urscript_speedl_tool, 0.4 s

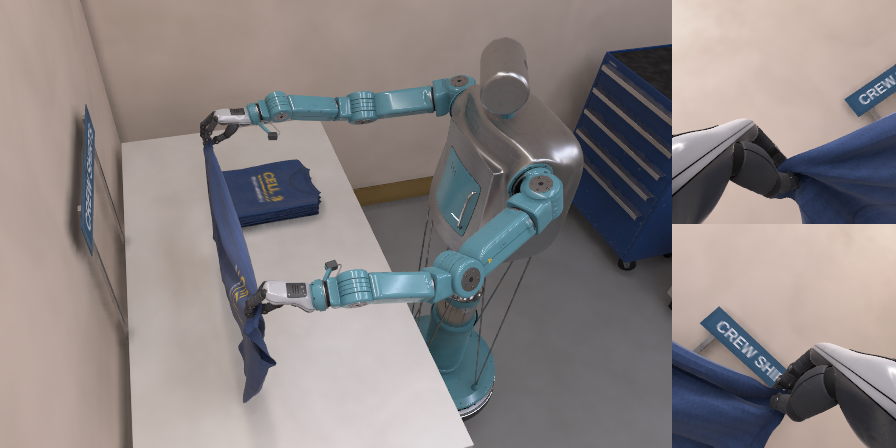R -327 961 1310, -65 74 -18, -71 -67 -21, 0, tips 16 38 124, 22 53 126, 3 52 124. L -139 961 721, -68 73 1, 71 67 21, 0, tips 14 -34 125, 17 -49 125, 4 -49 126. Base. Camera 2258, 3 70 72, 100 -4 0

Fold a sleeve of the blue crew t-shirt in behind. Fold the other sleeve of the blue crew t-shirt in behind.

speedl(in_tool([0.000, -0.028, 0.029, 0.00, 0.00, 0.00]), a=5) # right
rq_move(255) # right
set_thumb([0.000, 0.000, 0.000]) # right
set_index([0.000, 0.000, 0.000]) # right
set_middle([0.000, 0.000, 0.000]) # right
speedl(in_tool([-0.006, 0.027, 0.028, 0.00, 0.00, 0.00]), a=5) # left
rq_move(254) # left
set_thumb([0.000, 0.000, 0.000]) # left
set_index([0.000, 0.000, 0.000]) # left
set_middle([0.000, 0.000, 0.000]) # left
set_base([0.000, 0.000, 0.000])
